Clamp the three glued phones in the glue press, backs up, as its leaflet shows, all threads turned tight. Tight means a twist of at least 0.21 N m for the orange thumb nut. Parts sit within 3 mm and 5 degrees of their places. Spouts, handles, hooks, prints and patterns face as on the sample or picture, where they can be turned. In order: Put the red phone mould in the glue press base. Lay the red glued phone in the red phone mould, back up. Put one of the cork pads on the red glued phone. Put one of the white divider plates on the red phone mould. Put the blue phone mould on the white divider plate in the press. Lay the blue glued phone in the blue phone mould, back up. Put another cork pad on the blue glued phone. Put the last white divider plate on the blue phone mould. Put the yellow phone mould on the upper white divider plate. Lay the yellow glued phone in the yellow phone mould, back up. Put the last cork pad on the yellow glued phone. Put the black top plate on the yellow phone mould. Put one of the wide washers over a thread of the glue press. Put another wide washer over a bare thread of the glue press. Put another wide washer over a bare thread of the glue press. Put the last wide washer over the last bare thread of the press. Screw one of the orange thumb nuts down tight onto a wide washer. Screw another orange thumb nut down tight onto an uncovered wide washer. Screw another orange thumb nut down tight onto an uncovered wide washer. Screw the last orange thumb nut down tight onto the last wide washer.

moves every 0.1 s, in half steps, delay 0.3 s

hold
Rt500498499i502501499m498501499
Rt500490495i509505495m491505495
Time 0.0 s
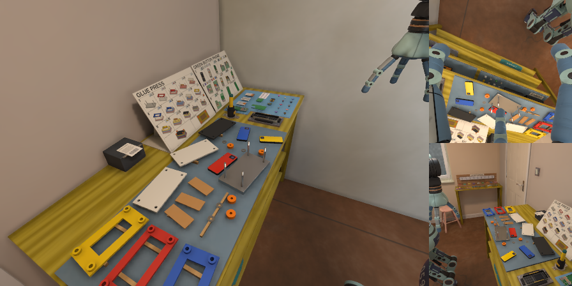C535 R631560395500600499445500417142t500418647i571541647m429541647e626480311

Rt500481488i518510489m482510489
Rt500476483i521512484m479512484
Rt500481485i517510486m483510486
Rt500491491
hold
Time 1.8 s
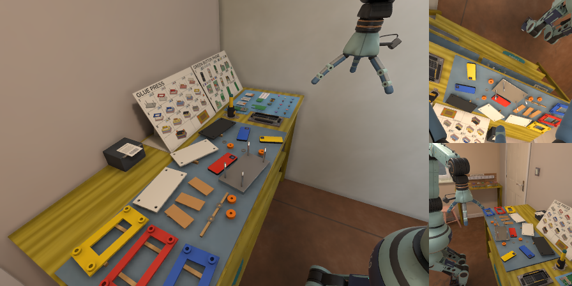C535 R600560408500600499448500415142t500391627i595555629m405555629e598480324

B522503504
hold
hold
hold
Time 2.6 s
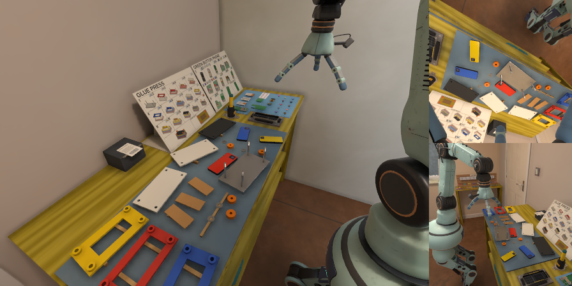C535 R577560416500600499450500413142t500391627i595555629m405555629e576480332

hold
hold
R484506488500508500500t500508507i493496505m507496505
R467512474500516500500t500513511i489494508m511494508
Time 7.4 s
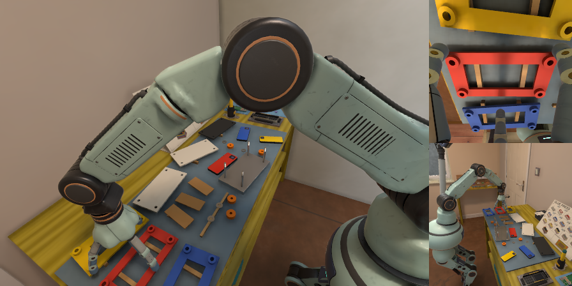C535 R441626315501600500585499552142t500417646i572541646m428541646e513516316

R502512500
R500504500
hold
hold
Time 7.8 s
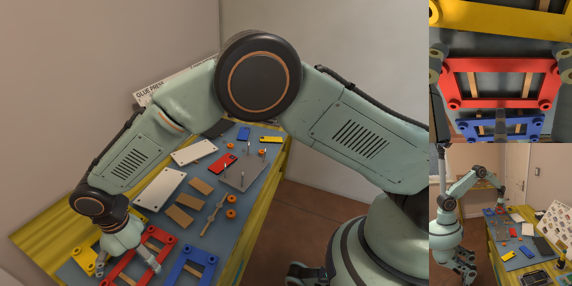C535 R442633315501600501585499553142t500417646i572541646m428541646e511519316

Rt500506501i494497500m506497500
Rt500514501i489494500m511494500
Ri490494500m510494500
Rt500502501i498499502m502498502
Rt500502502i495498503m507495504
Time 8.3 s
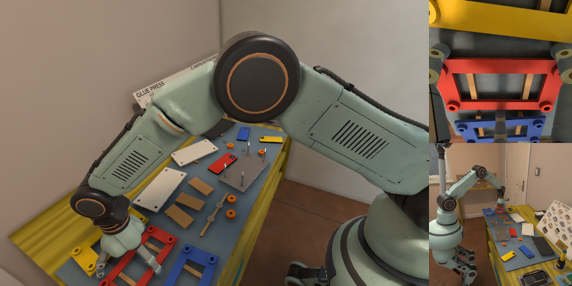C535 R442634315501600501585499553137t500423647i566538647m434538647e510520316

Ri494498503m509495504
Rt500505501i492497502m510494503
Rt500505500i493498501m510495502
hold
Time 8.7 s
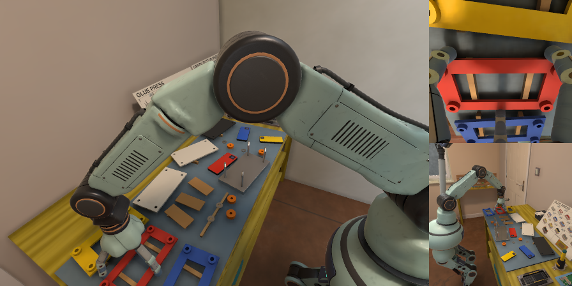C535 R442634315501600501585499553132t500427648i564536648m434538647e510520316

hold
Ri493499501
R500496500
R500480500t500504501i493500501
R503464503
R520452521
R539450542498502500500
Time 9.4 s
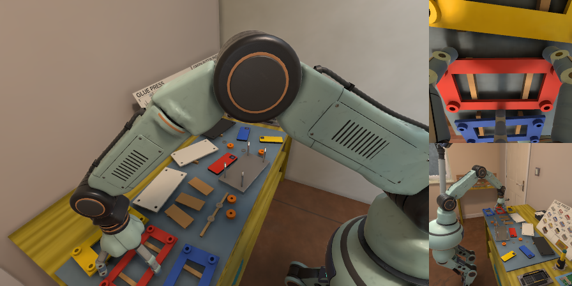C535 R442633315501600501585499553130t500428647i563535648m435538647e511519316

R554456560498504500500
R562468568500504500500
R568474571500504500500
R569476574500504498500i493500501
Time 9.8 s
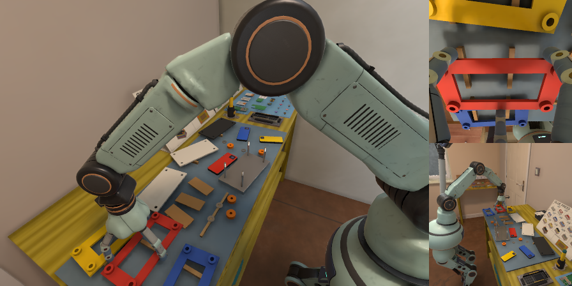C535 R449622323501600500586500552130t500428647i562535648m434538647e519509320

R569478574500506498500
R569478576500506498500
R571478576500506498500
R571478574502506500500
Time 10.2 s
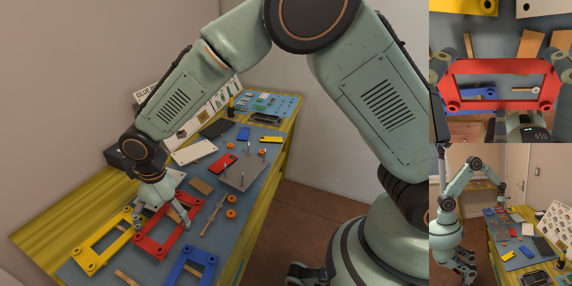C535 R462618337500600500587500549130t500428647i562536648m434538647e527501325

R571478574502506500500t499504501
R569478574500506498500t499504501
R569478576500506498500t499504501
R569478576500506498500
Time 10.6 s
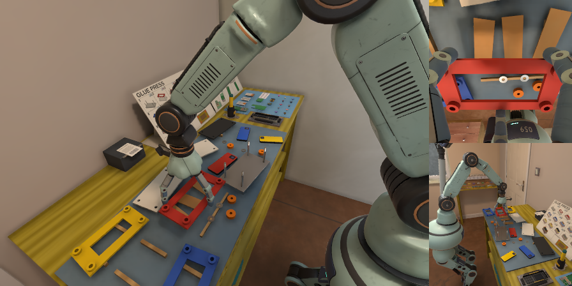C535 R480612355500600500590500544130t500428648i562536648m434538647e541493331

R571478574500506498500
R571478574502506500500
R569480574502506500500
R569482574500504498500
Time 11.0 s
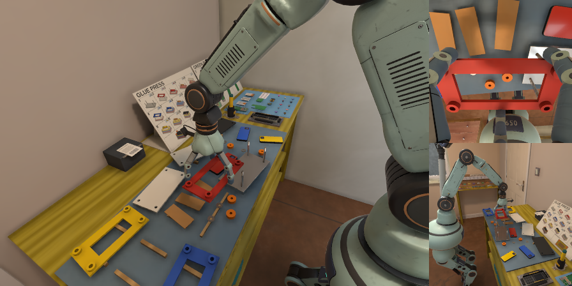C535 R493608369500600499591500541130t500429648i562536648m434538647e548489334

R569488574500504498500t499503501i494501502
R564494570
R556508560500502498500
R544520547500502498500
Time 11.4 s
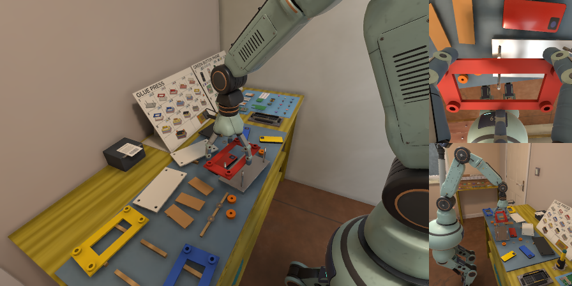C535 R509604385499600499593501537130t500429648i562536648m434538647e555487337

R526528529
R511530513
R503520503
hold
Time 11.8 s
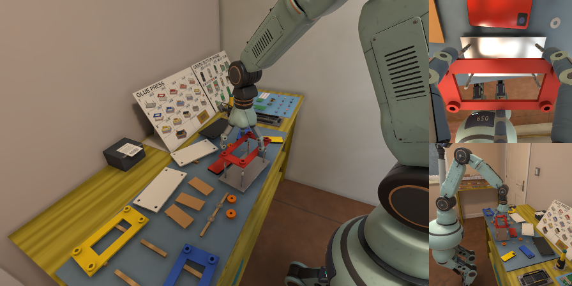C535 R520608397500600499593501536131t500428648i562537648m434538647e557488343

hold
R500498500
hold
R498504500
R496508499502500500500
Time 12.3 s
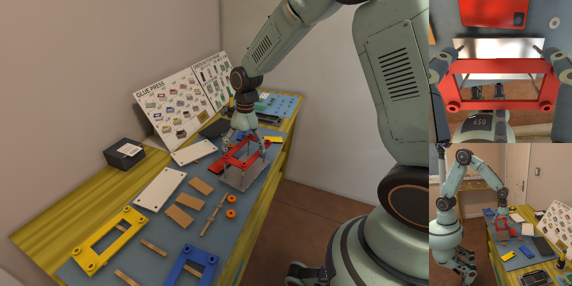C535 R521610398500600500593500536131t500428648i562537649m434538647e556489345

R494510499
R494510499
R496510499t499503500i494500500m511495503
R500508500
R500510500
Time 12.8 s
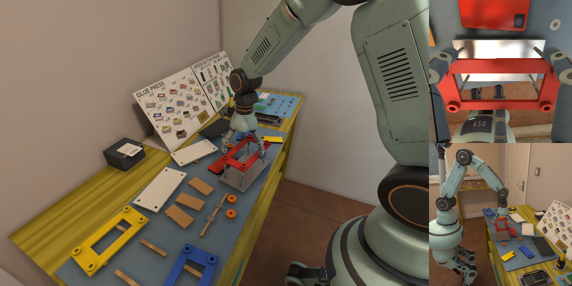C535 R520612398500600500593500536131t500428648i562537649m434538647e556490345

R500510500t499503501
R500510500t499503501
R500510500t499503501
R500510500t499503500
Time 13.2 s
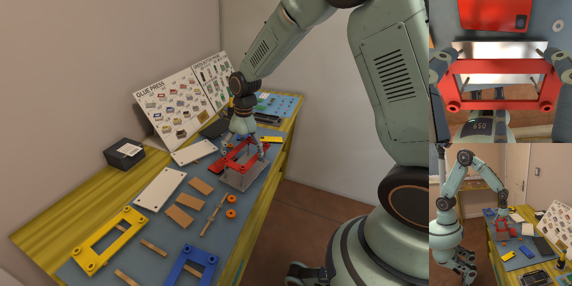C535 R520614398500600501593500536131t500429648i562537648m434539647e555491346

R500510500t499503500
R500512500t499503500
R500512500t499503501
R500510500t499502501
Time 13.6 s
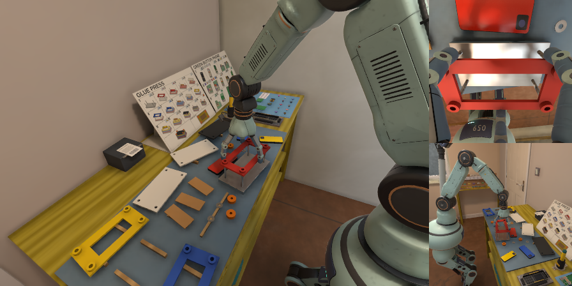C535 R520616398500600500593500536131t500429648i562537648m434539647e554492347

R500510500t499502501
R500510500t499503501
R500510500t499503500m511494503
R500510500t499503500
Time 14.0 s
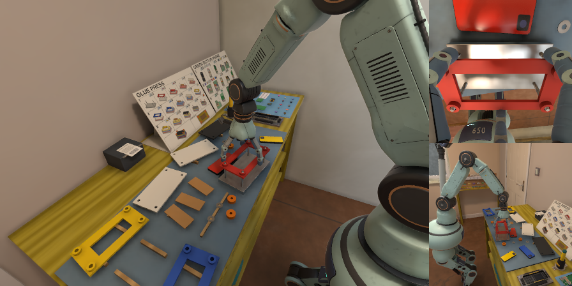C535 R520619398500600500593500536131t500429648i562537648m434539647e553493348

R500510500t499503500
R500510500t499503501
R500510500t499502501
R500510500t499502501
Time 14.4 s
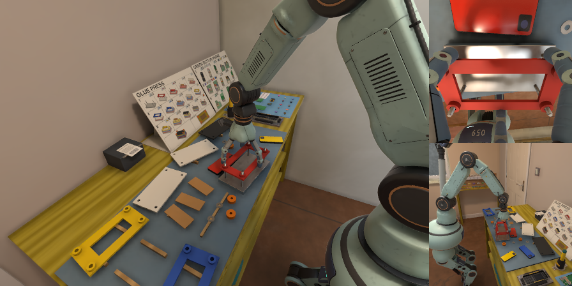C535 R520621398500600500593500536131t500429648i562537648m434539647e552494350

R500510500t499503501
R500510500t499503501
R500512500t499503500
R500510500t499503500
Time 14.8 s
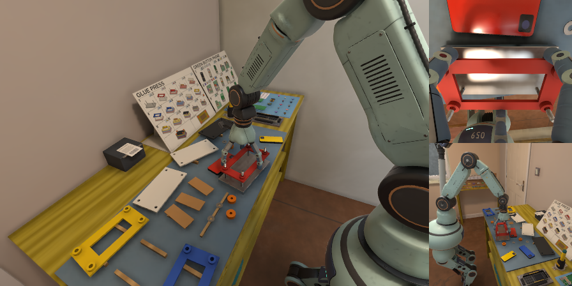C535 R520623398500600500593500536131t500428648i562537648m434538647e551495351

R500510500t499503500
R500510500t499503501
R500510500t499502501
R500510500t499502501
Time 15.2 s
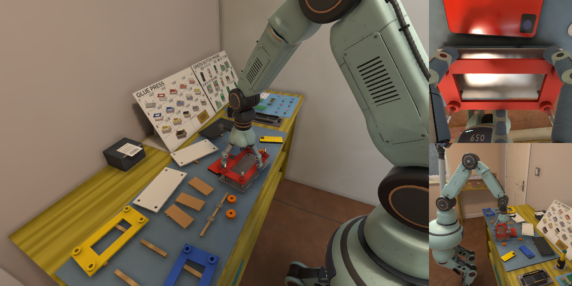C535 R520626398500600500593500536131t500429648i562537648m434538647e550496352

R500512500t499503500
R500512500t499503500
R500510500t499503500
R500510500t499502501
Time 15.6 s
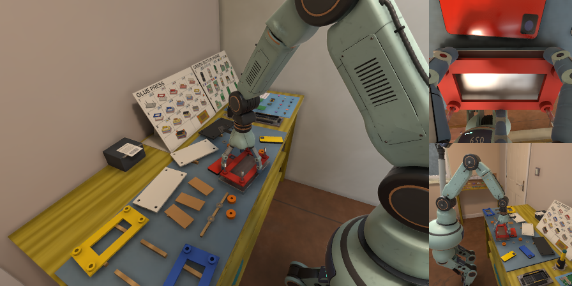C535 R520628398500600500593500536131t500428648i562536648m434538647e549498353

R500510500t499502501
R500510500t499503501
R500510500t499503500
R500500500t499503500
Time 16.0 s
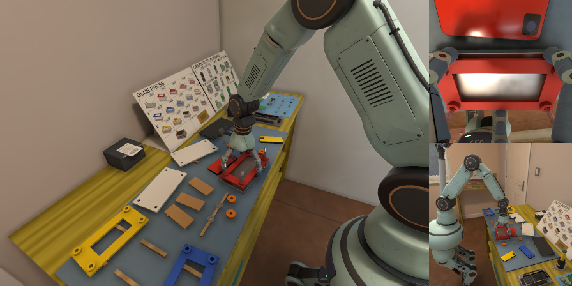C535 R520631398500600500593500536131t500428648i562537648m434538647e548498354

Rt499503501
R500500500t499503501
Rt499502501
Rt499502500
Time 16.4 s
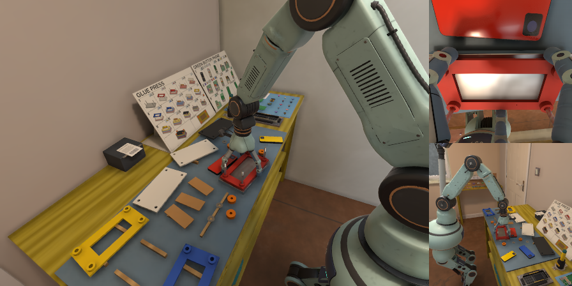C535 R520631398500600501593500536131t500428648i562537647m434538647e548499355

hold
Rt499502500i496500501m508496502
Rt500501500i499500500m502499500
Rt500499500i501501500m499501500
Rt500496500i503502500m497502500
Rt500493500i505503500m496502500
Rt500490499i507504499m494503498
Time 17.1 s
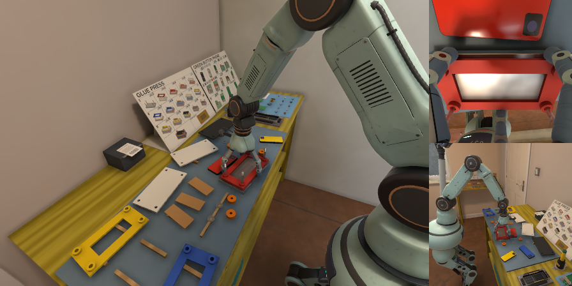C535 R520631398500600500593500536131t500428648i563536647m434539647e548499355

Ri506503499m497501500
Rt500496499
hold
Rm501499500
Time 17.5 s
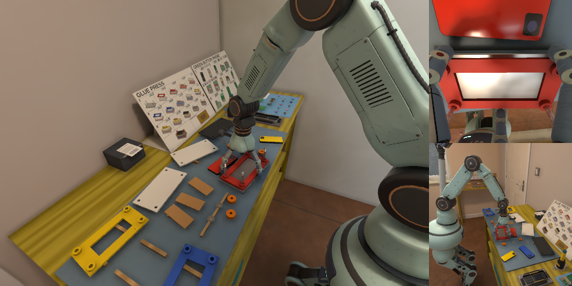C535 R520631398500600500593500536142t500419647i569540647m428542646e548499355

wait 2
R500474500t500507500i493496500m506496500
R493452504t500513500i489494500m512493500
R466456523500502500500t500512500i489494500m511494500
R439474541500506500500t500510500i490494500m511494500
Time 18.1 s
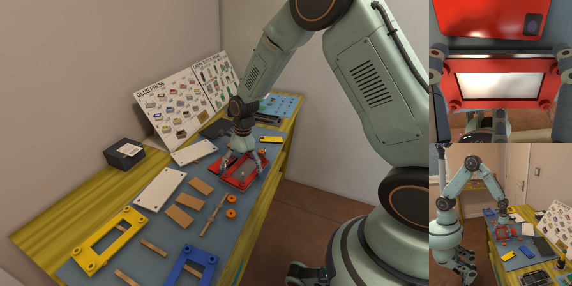C535 R520631398500600500593500536142t500417646i572541646m429541646e549498354

R432492546498508500500t500506500i490494500m511494500
R437506541498508500500t500505500i489494500m511494500
R454516530500506500500t500505500i490494500m511494500
R471518520t500507500i489494500m511494500
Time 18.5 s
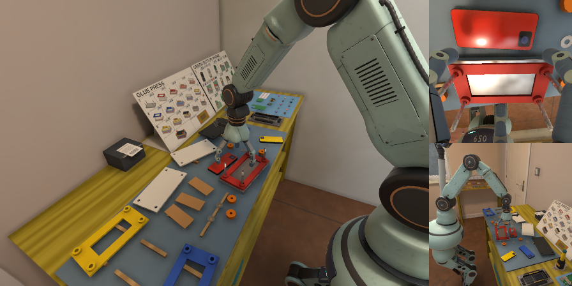C535 R513623402500600501594500534121t500431647i559535647m441534646e548498353

R485512511t500508500i489494500m511494500
Rt500509500i490494500m511494500
Rt500509500i490494500m510494500
Rt500509500i490494500m510494500
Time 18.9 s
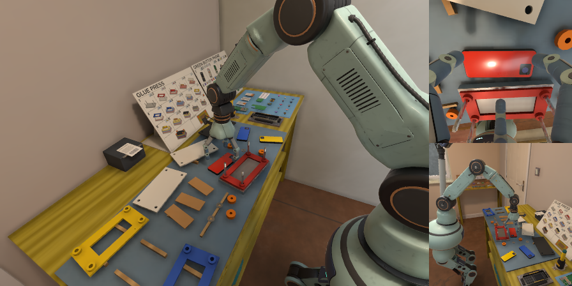C535 R502625409501600500595500530097t500438647i547527647m454527646e542505359

Rt500509500i490494500m510494500
Rt500511500i490494500m510494500
Rt500512500i494497500m504497500
Rt500512500i496497500m504497500
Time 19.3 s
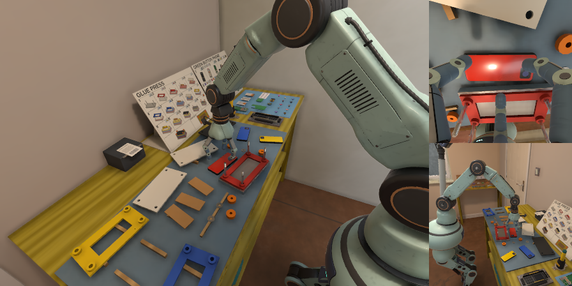C535 R502626410500600500595500530071t500449647i535520647m466520647e542506359

Rt500512500i497498500
Rt500502499i497498499m503498499
Rt500504499i491495498m508496498
Rt500502500i499500500m500501500
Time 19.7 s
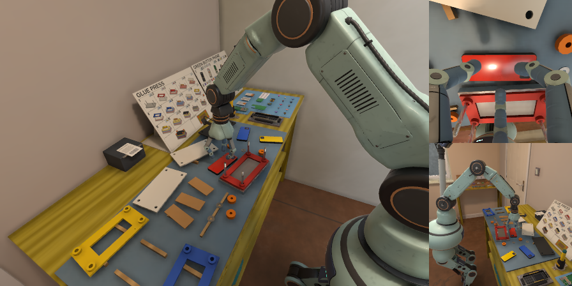C535 R502626410500600500595500530049t500463647i526515647m474515647e542506359

R498506500t500505499i497499499m503499499
R498516500t500508498i495497498m506497498
R500524500500498500500t500501500i501500500m500499500
R500526500t500502500i497498499m502498499
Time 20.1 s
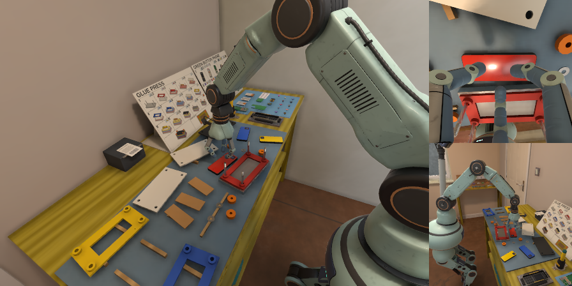C535 R502626410500600500595500530036t500469646i520512646m480512645e542506359

R500524500t500498502i505503502m494503502
R500520500
R499514504
R500506510
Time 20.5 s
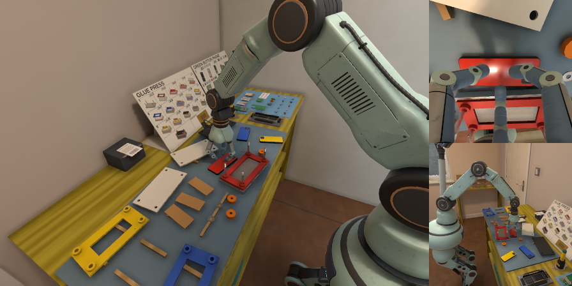C535 R502630410500600500595500531031t500473646i519511645m481511645e540508360

R500502516
R500502518
R497502520
R497502520
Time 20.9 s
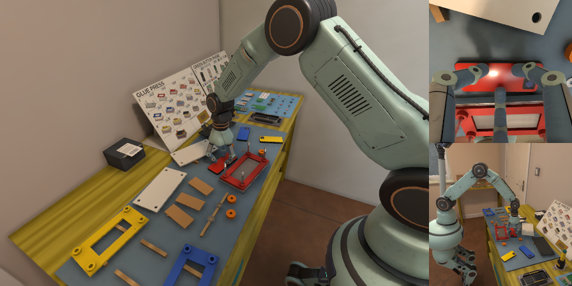C535 R501633411500600500595500531038t500473647i523513646m477513646e540510362

R498502518m500501501
R500502516
R499500512
R498496508
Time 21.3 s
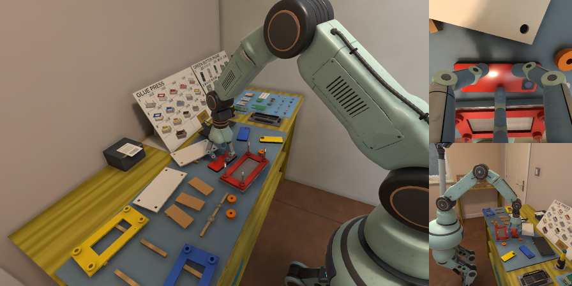C535 R501633415500600500595500531038t500473647i523513646m476513646e539513364

R500494502m501502500
Rm500501500
Rm500500499
hold
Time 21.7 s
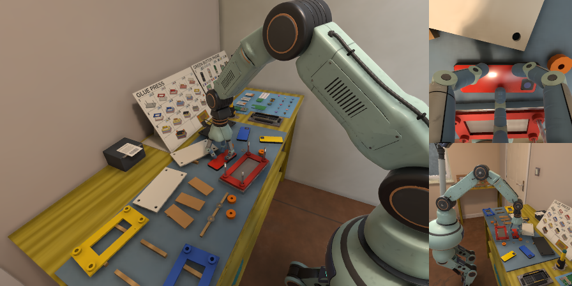C535 R501633417500600500595500531039t500472647i523514647m476514647e540513365

Ri501501500
R500496502t500488500i511506500m489506500
R500492502t500476500i522512500m479512500
R498490501t500476499i521512500m479512500
R498490501m485508500
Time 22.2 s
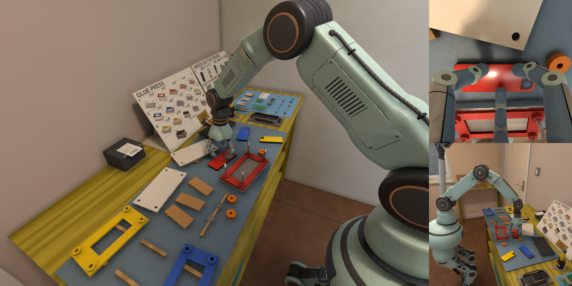C535 R501632417500600500595500531040t500472647i524514647m476514646e540513365

R497490503
R497490503t500498500
R498490501500498500500
R498490501
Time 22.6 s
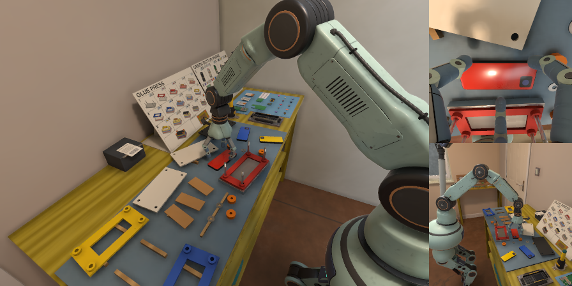C535 R501630418500600500595500531089t500447646i545526647m455526647e540512364

R498492501
hold
hold
R500502498
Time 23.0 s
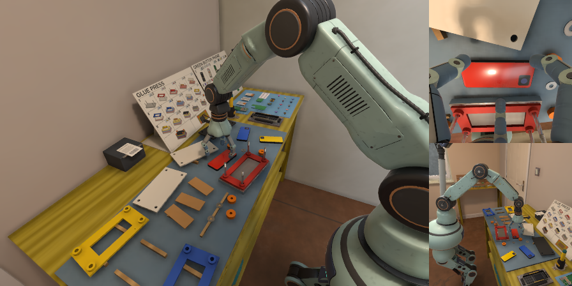C535 R500628418500600500595500531091t500446646i546527647m453527647e540511364

R501510494
R500520490
R500528492498500500500
R499530496
R500526500
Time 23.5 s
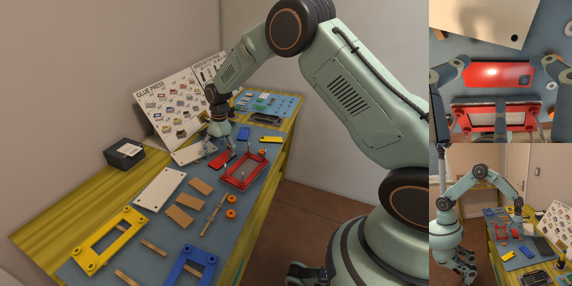C535 R500629417500600500595500531091t500446646i546527647m453527647e540512364

R500520500
R500510500
hold
R500502500i501500500
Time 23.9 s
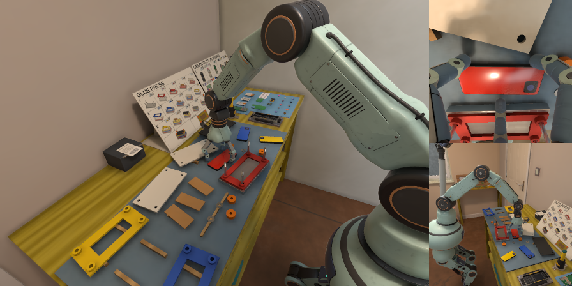C535 R500634417500600499595500531091t500446646i546527647m453527647e539514365

hold
Rt500506500i495497500m505497500
Rt500512500i490494500m510494500
Rt500512500i489494500m510494500
Rt500501500i497498500m502499500
R498504500t500503499i495497499m506496499
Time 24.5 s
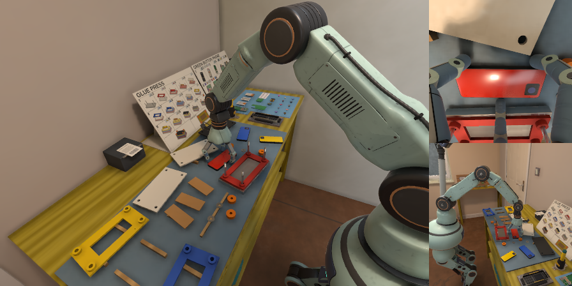C535 R500636417500600499595500531091t500447646i546527646m454527647e538515366

Rm507496499
R500504500500500500500t500505499i494497499m508495499
Rt500505500i494498500
R498502500500500500500m508495499
Ri494499500
R500502500
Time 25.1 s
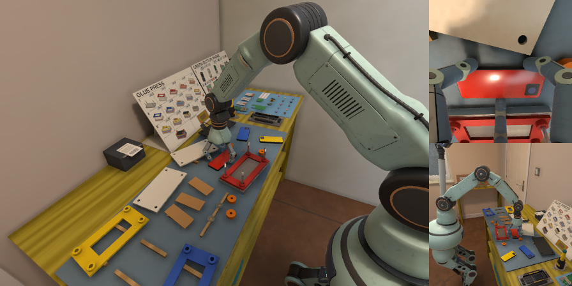C535 R500636417501600499595499531073t500457646i538521646m459524646e538515366

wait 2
R500484500
R500464498500496500500
R510448492500474500500
R519446482500448500500i494500499m508494499
R523454479500428500500
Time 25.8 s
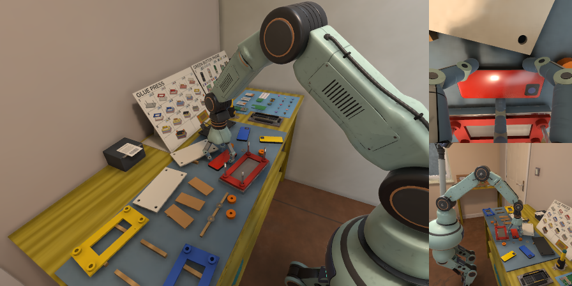C535 R500635417501600499595499531073t500457646i538521646m459524646e538514365

R523462479500414498500
R523470481499408498500i495497499m509496499
R521474480499404498500
R521476482500406498500
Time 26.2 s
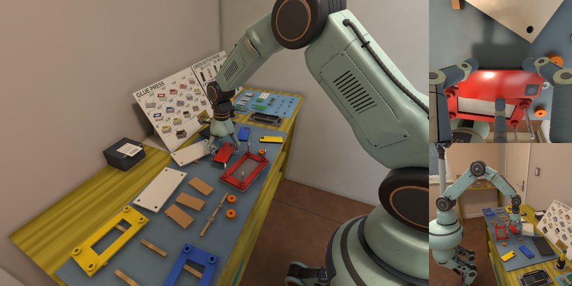C535 R503624413500600500578500562073t500457646i537521646m459523646e543506360

R519478482500408500500
R519478482498408500500i494500499m508495499
R519478482500406498500
R519480482500404498500
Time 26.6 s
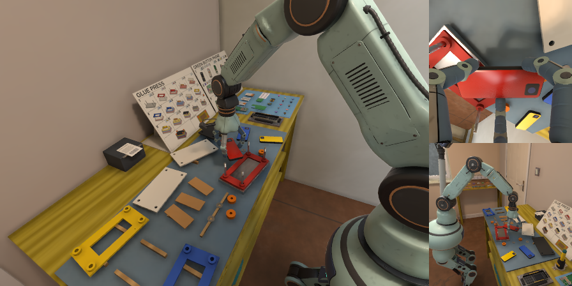C535 R509617409501600501511499599072t500458646i537519646m459524646e548499354

R519480482498406500500
R521478482498406500500
R523480481500406500500
R523480479500406498500i495501500m508494499
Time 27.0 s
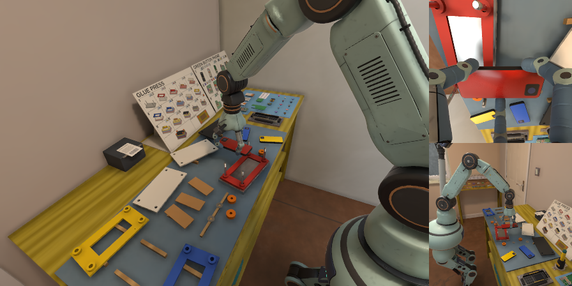C535 R512614405501600501451500587072t500458646i537520646m459523646e550495351

R524480477500406498500
R529482474500406500500
R534488471498410500500
R534516469499432498500
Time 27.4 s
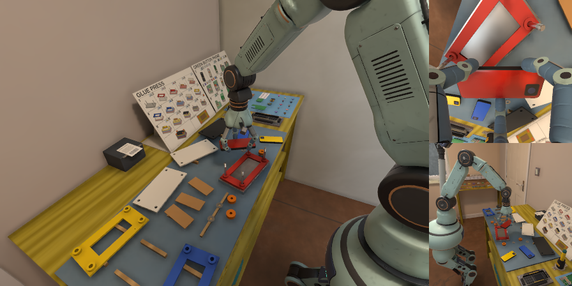C535 R517609401500600501406500534072t500458646i537520646m459523646e555491346

R529546472500456498500
R516564483500478500500
R505566495
R502556500
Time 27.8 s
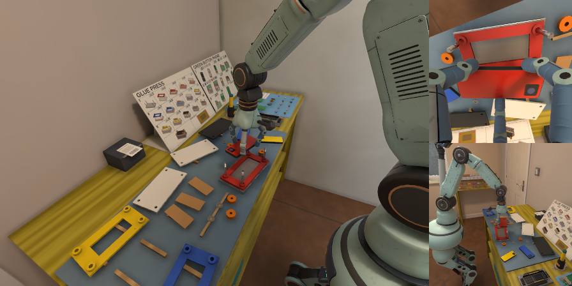C535 R524608394500600500404500473072t500458646i536520646m458523646e559487341

R500540500
R500520500
hold
hold
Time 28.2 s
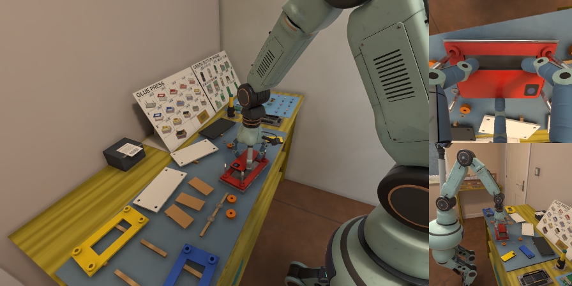C535 R526622392500600500407500463072t500458646i536520646m458523646e555491347

R500500498
R500504498
R500506498
R500508498500502498500
